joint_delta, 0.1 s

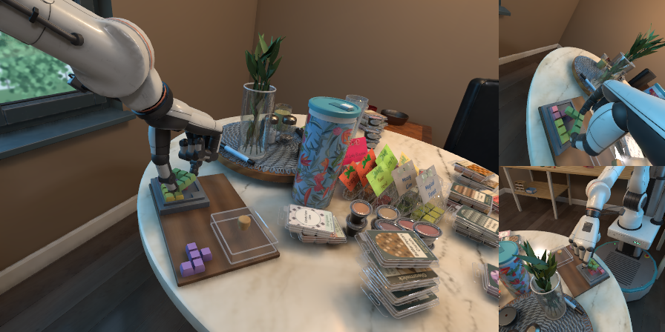R joints 7 -3 124 22 27 -51, 592 -10 76, 6 -4 -100, 97 22 5, 30, tips 21 31 176, 22 101 178, 9 64 89, -14 61 79, -31 59 72. Torso joints 322. Camera 268 -424 401, 70 53 -49, 65 -75 11

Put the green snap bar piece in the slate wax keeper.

R525529471606574274485t501515497i502485497m500500500r500500500l501500501
